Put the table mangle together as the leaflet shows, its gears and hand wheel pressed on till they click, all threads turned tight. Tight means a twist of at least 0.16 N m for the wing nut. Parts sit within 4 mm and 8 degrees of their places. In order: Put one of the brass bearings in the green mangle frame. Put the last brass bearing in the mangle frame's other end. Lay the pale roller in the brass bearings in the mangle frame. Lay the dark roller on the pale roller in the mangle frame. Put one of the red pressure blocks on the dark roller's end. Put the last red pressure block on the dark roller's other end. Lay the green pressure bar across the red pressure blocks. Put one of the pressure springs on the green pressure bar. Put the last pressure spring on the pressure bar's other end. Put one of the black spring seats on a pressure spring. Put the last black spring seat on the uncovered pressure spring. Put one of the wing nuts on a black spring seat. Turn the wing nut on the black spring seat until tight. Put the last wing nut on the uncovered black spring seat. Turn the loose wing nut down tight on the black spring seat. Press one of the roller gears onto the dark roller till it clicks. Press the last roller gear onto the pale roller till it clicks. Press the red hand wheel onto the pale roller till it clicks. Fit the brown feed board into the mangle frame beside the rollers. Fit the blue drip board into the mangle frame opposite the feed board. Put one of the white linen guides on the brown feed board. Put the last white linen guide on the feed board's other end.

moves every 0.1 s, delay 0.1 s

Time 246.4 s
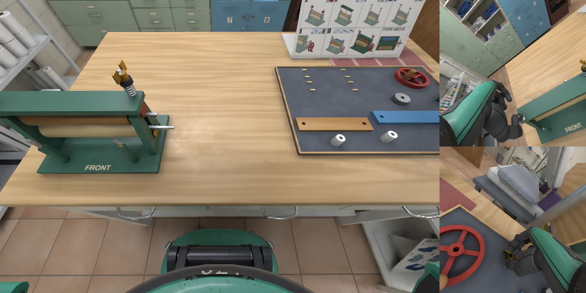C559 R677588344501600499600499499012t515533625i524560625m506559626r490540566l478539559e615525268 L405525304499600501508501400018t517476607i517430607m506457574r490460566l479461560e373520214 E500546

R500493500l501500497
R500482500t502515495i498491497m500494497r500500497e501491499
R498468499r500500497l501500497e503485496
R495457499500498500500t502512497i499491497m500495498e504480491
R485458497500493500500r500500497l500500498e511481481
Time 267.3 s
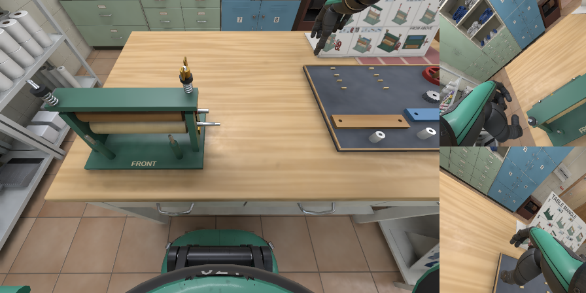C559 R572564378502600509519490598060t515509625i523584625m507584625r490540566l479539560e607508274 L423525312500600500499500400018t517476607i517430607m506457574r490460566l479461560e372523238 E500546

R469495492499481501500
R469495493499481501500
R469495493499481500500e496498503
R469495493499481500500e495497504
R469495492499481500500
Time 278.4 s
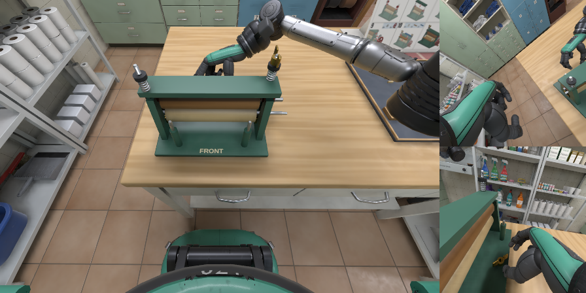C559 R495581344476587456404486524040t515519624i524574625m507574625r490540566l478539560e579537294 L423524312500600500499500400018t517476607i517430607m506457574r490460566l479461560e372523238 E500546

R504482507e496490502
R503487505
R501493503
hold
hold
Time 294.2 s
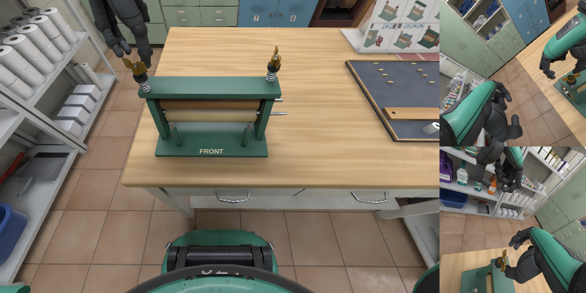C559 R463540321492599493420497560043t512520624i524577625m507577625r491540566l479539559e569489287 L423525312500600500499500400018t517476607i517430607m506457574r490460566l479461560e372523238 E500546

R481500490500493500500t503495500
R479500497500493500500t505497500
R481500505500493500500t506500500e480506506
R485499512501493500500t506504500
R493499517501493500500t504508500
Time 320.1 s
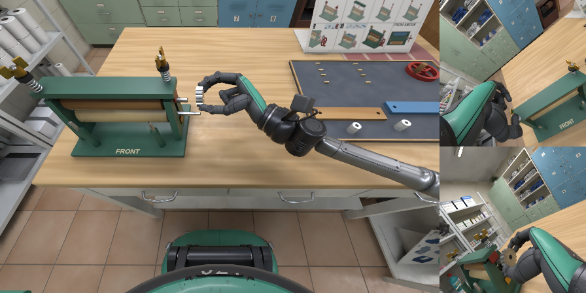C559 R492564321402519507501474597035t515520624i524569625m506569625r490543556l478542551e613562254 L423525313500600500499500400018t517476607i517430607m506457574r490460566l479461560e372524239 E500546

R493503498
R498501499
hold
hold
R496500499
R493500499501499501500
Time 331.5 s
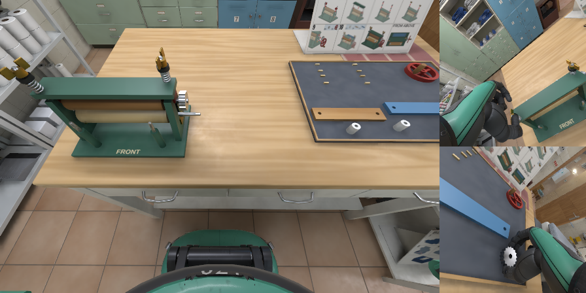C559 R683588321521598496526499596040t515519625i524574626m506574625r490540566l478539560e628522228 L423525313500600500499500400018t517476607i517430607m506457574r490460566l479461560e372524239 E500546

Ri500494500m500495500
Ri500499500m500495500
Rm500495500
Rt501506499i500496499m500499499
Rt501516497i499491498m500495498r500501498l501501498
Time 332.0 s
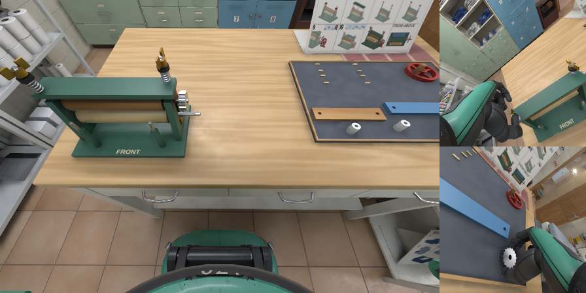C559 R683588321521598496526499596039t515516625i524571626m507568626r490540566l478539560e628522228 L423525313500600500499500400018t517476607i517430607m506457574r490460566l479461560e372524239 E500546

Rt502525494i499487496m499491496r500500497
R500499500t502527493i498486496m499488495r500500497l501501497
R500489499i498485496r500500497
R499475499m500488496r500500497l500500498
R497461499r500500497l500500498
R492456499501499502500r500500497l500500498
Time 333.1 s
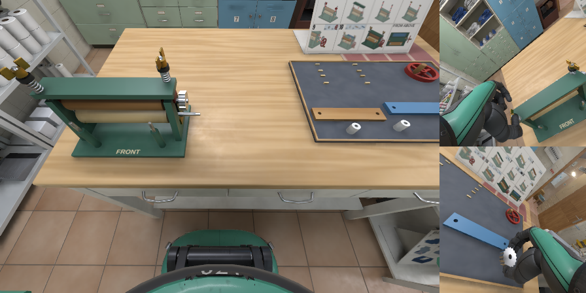C559 R669571320511599502524495597034t515519624i524569625m506567625r490541558l478541553e626510219 L423525313500600500499500400018t517476607i517430607m506457574r490460566l479461560e372524239 E500546

R445500498507496513500
R445500499506496514500
R445499499506496514500r500502499
R445499499505496514500
R445500499505496514500
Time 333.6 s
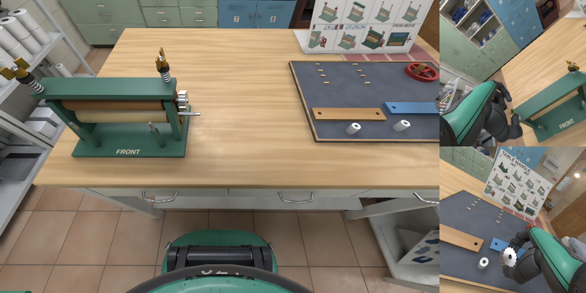C559 R637571320486598515518487597034t515519624i524569625m506567625r490542556l478542551e623506210 L423525313500600500499500400018t517476607i517430607m506457574r490460566l479461560e372524239 E500546

R445500499504496515500
R445500499504496515500
R445499499504496515500
R445500499503496515500
R445500499502496514500
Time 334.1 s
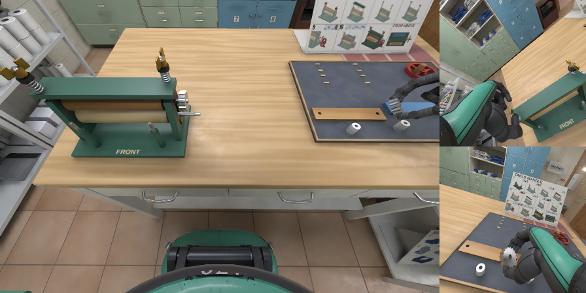C559 R607571320461589521516484597034t515519624i524569625m506567625r490543556l478542551e623507206 L423525313500600500499500400018t517476607i517430607m506457574r490460566l479461560e372524239 E500546

R445500500502496514500
R445500500502496515500
R446500500501496515500
R446501499500496514500
R445501499500496514500
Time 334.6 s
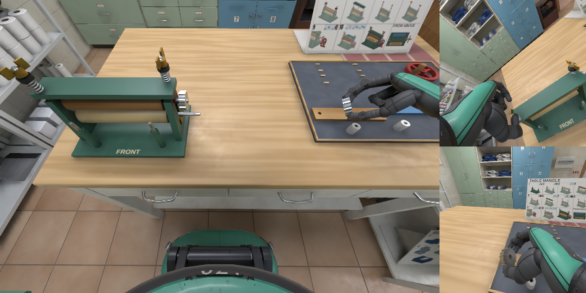C559 R577570321437575521513484598034t515519624i524569625m506567625r490543556l478542551e625512210 L423525313500600500499500400018t517476607i517430607m506457574r490460566l479461560e372524239 E500546

R445500500500496515500
R447500500500496514500
R457500500499497511500
R468500500499498509500
R473500500499498508500
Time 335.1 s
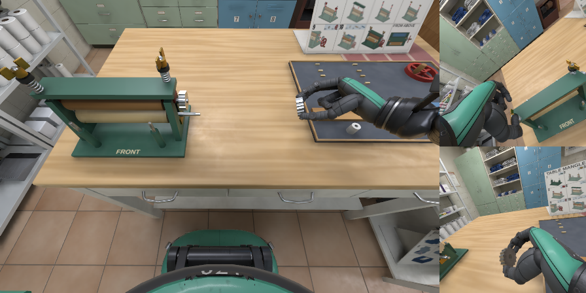C559 R551570320421559516510487599034t515519624i524569625m506567625r490543556l478542551e628518222 L423525313500600500499500400018t517476607i517430607m506457574r490460566l479461560e372524239 E500546

R474500500499498507500
R479500500499499505500
R486500500500499503500
R490500500500499502500
R490499500500499502500
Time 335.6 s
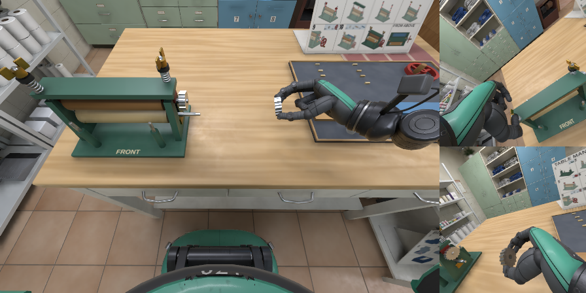C559 R537570320414549512508490599034t514519624i524569625m506567625r490543556l478542551e628521230 L423525313500600500499500400018t517476607i517430607m506457574r490460566l479461560e372524239 E500546

R490501499499500502500
R491500500499500503500
R491500500500499503500
R491500500500499502500
R492500500500500502500
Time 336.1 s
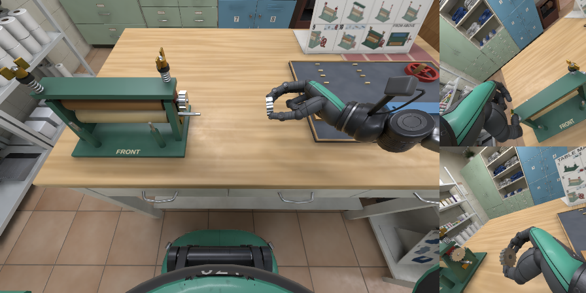C559 R532570320411545511507491599034t514519624i524569625m506567625r490543556l478542551e628525234 L423525313500600500499500400018t517476607i517430607m506457574r490460566l479461560e372524239 E500546

R492500501500500502500e498505506
R491500500499500503500e499505507 Le500503503
R486501501499499504500
R474501501499498506500
R461502500498497509500e486486548
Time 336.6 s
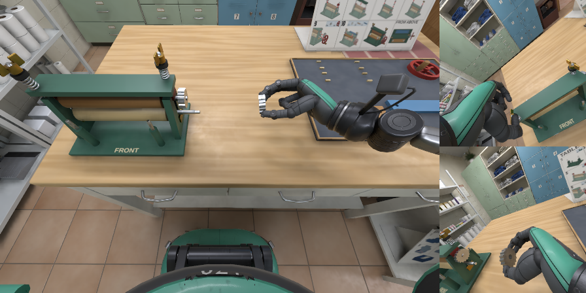C560 R527569320409541510507492599034t514519624i524569625m506567625r490543556l478542551e627525238 L423523312500600500499500400018t517476607i517430607m506457574r490460566l479461560e372523239 E500546

R454504500497497512500e478484559
R454507500496497512500e469484562 Le500499498
R462511499496498509500e470488552
R473509500498499507500e473491539
R485506500499499504500e483496522
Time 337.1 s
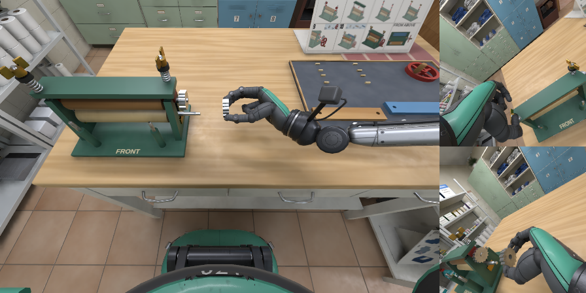C559 R505573320403525503503498600034t514519624i524569625m506567625r490543556l478542551e616519266 L423525313500600500499500400018t517476607i517430607m506457574r490460566l479461560e372524238 E500546

Re492498509
hold
hold
hold
hold
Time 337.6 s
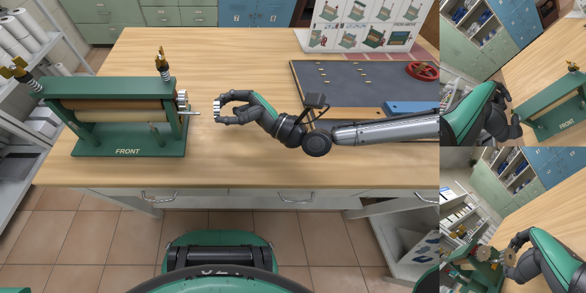C559 R501574320402521502502499600034t514519624i524569625m506567625r490543556l478542551e611518272 L423525312500600500499500400018t517476607i517430607m506457574r490460566l479461560e372524239 E500546

R492502500500500501500e490496511
R484505500500500502500e480495521
R482507500e480500520
R486506500499501501500e485504514
R493502499e492502507
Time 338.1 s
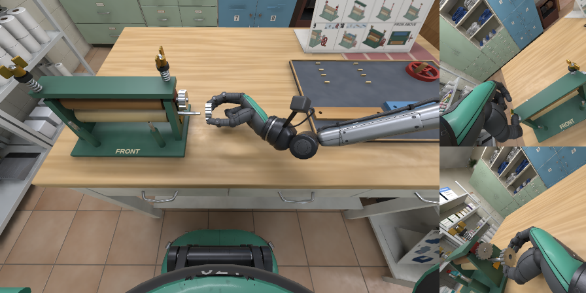C559 R495577321402519502502500600034t514519624i524569625m506567625r490543556l478542551e606517278 L423525313500600500499500400018t517476607i517430607m506457574r490460566l479461560e373524238 E500546

R498500499500500501500
hold
hold
R497500499
R494500499500500499500
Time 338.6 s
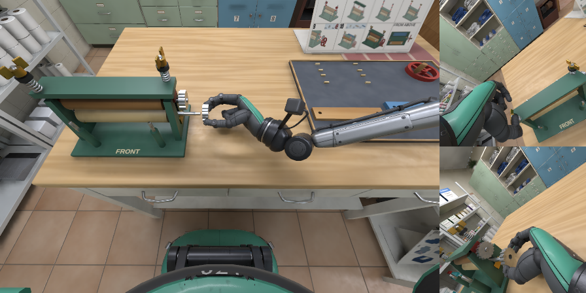C559 R494577320402518502502500600034t514519624i524569625m506567625r490543556l478542551e603518280 L423525313500600500499500400018t517476607i517430607m506457574r490460566l479461560e372524238 E500546

R493499499
R493499499
hold
hold
R500499500
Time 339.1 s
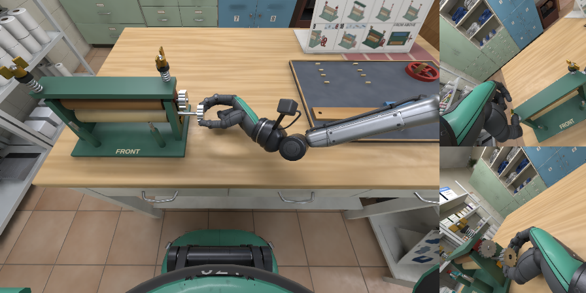C559 R491577320402519502502500600034t514519624i524569625m506567625r490543556l478542551e601518282 L423525313500600500499500400018t517476607i517430607m506457574r490460566l479461560e372524238 E500546

hold
R499499500t503531491i498484495m499486494
R494500500t504538487i498480494m499483492
R488500500t504539486m499482492
R485500500t505540486i497478493m499481492
R484499500
R485499499
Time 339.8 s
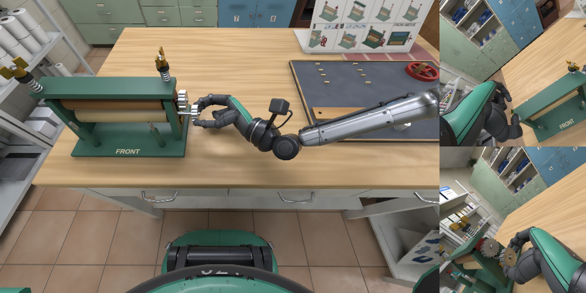C559 R487577320402519502502500600033t514519624i524568625m506567624r490543556l478542551e597518285 L423525313500600500499500400018t517476607i517430607m506457574r490460566l479461560e372524238 E500546

R486500499
R488500500
R490500500
R489499499e494506504
R487499499e497509503
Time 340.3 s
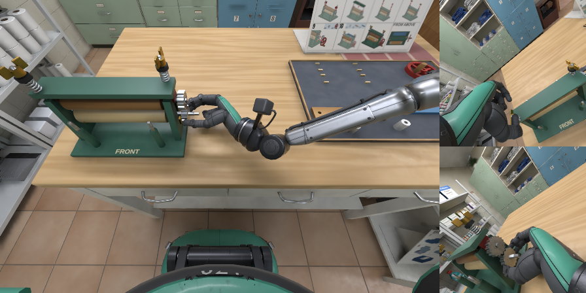C559 R481577321402519502502500600033t514519624i523568625m504566624r490543556l478542551e592519288 L423525313500600500499500400018t517476607i517430607m506457574r490460566l479461560e372524239 E500546

R487499499e497507503
hold
hold
hold
R493500499
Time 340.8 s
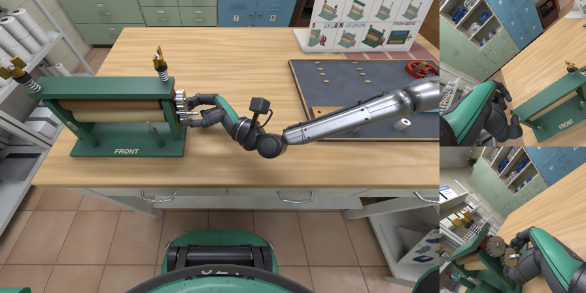C559 R480577321402519503503500600033t513518624i523567625m504565624r490543556l478542551e592521288 L423524312500600500499500400018t517476607i517430607m506457574r490460566l479461560e371524239 E500546

R497500499
R500500498
R503500498
R506500499
R508500499
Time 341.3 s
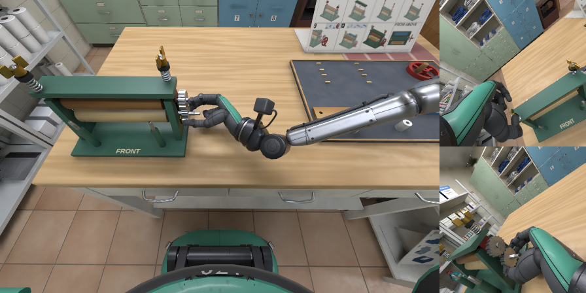C559 R482577320402519502502500600033t514519624i523568625m504566624r490543556l478542551e595521287 L423525312500600500499500400018t517476607i517430607m506457574r490460566l479461560e373524238 E500546

R508500499
hold
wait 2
Rt501522495i499488497m501491497
Rt499500500i500499500m500499500
Rt500499500i500501500m500501500
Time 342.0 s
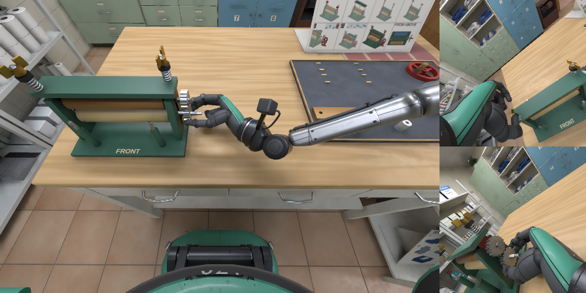C559 R483577320402519502502500600033t515519624i523568626m505566625r490543556l478542551e596521286 L423525312500600500499500400018t517476607i517430607m506457574r490460566l479461560e373524238 E500546

Rt500499500i500502500m499501500
Rt500499499m500502499
R501499500t500498500i500502500m500502500
Rt500495499i500508499m500509500r500498504l500499503
Rt501497500m501509500
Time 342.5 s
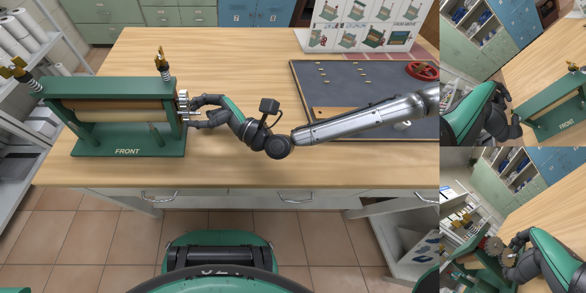C559 R484577320402519502502500600039t514516624i523572626m504569625r490543556l478542551e596521286 L423524312500600500499500400018t517476607i517430607m506457574r490460566l479461560e372524239 E500546

Rt501499500m501507500r500498507l501498506
Rt501501500i500501500r500500504l500499503
R507500500t500502500m501501500r500500504l500500503
R518500499l500500502
R528499499r500500502
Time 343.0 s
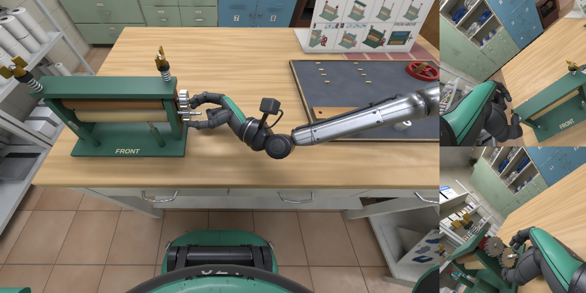C559 R485577320402519502502500600049t515514624i523578625m506578625r490541563l478540557e597521285 L423525312500600500499500400018t517476607i517430607m506457574r490460566l479461560e372524239 E500546

R534499499r500500502e524491479
R533499500l501500501e520490480
R526500500r500499501e515491484
R516500500e507494491
Rl500499501e502496497
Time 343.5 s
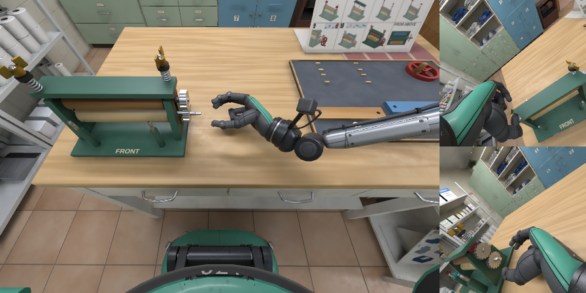C559 R500577320402519502502500600048t515515624i523578625m506578625r490541565l479540559e608517275 L423524312500600500499500400018t517476607i517430607m506457574r490460566l479461560e372524239 E500546

R501500500
hold
hold
hold
R502500502501500499500
R505500505502500498500
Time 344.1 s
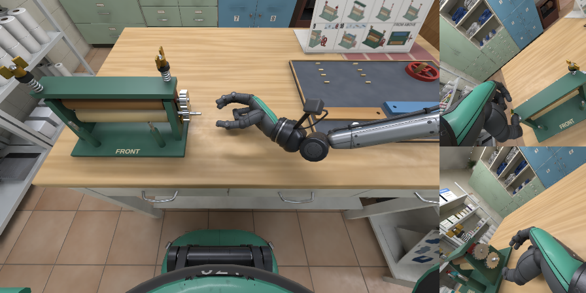C559 R502577320402519502502500600048t515515624i523578625m506578625r490540566l479539560e609516275 L423525313500600500499500400018t517476607i517430607m506457574r490460566l479461560e372524239 E500546

R510499509502501497500
R514499513503502496500
R519498516504503494500e505491492
R523498520505503492500e505490491
R528496523506504491500e507489489
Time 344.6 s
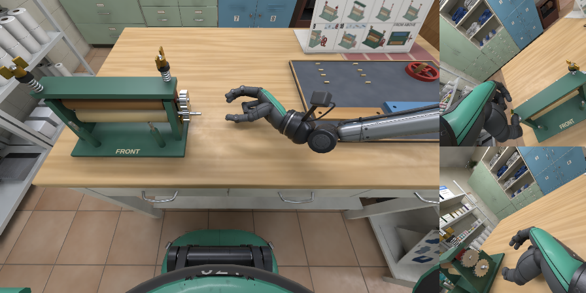C559 R509577327404527506505494600048t515515624i523578625m506578625r490540566l479539560e610514272 L423525313500600500499500400018t517476607i517430607m506457574r490460566l479461560e372524238 E500546

R534496526506504490500e509489485
R539494529506505490500e509489484 Le500501501
R545492530507507489500e509488482
R550490530507508488500
R555486531506509487500
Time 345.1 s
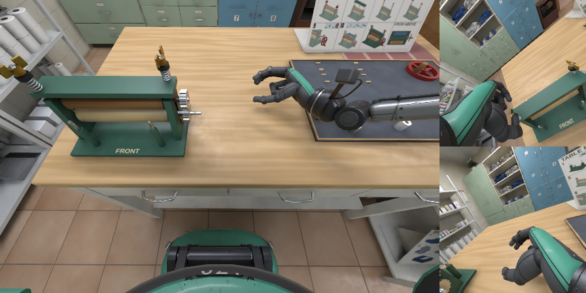C559 R530574342412543519512481597048t515515624i523578625m506578625r490540566l479539560e615508264 L423524312500600500499500400018t517476607i517430607m506457574r490460566l479461560e372524239 E500546

R561485529506509487500e511491475
R566484527505510487500e510495476
R570483525505512487500
R574483522504513487500
R576483518503513488500
